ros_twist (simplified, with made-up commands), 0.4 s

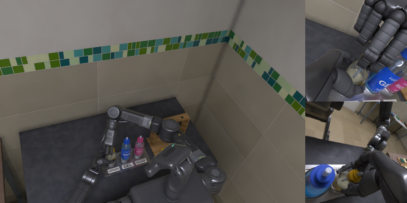R 448 90 142, -1 0 -100, -83 55 1, 35, tips 15 22 124, 24 72 125, 6 72 125, -10 40 66, -21 39 59. L 448 86 72, 16 -88 -45, -98 -18 1, 46, tips 15 -16 124, 24 -76 125, 6 -79 125, -10 -43 56, -22 -42 51. Base. Camera -320 356 1382, 60 -36 -71, -39 -91 13

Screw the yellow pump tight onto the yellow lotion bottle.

right_twist: {linear: {x: 0.002, y: -0.003, z: 0.000}, angular: {x: 0.01, y: 0.01, z: 0.01}}
right_gripper: {position: 0.013}
right_thumb: {thumb_x: 0.003, thumb_y: 0.061, thumb_z: -0.017}
right_index: {index_x: -0.002, index_y: -0.033, index_z: -0.005}
right_middle: {middle_x: 0.000, middle_y: -0.031, middle_z: -0.010}
right_ring: {ring_x: 0.000, ring_y: 0.000, ring_z: -0.010}
right_little: {little_x: 0.002, little_y: 0.000, little_z: -0.005}
left_twist: {linear: {x: 0.000, y: -0.001, z: 0.000}, angular: {x: 0.00, y: 0.00, z: 0.00}}
left_gripper: {position: 0.031}
left_thumb: {thumb_x: 0.000, thumb_y: 0.000, thumb_z: 0.000}
left_index: {index_x: 0.000, index_y: 0.000, index_z: 0.000}
left_middle: {middle_x: 0.000, middle_y: 0.000, middle_z: 0.000}
left_ring: {ring_x: 0.000, ring_y: 0.000, ring_z: 0.000}
left_little: {little_x: 0.000, little_y: 0.000, little_z: 0.000}
cmd_vel: {linear: {x: 0.000, y: 0.000}, angular: {z: 0.000}}
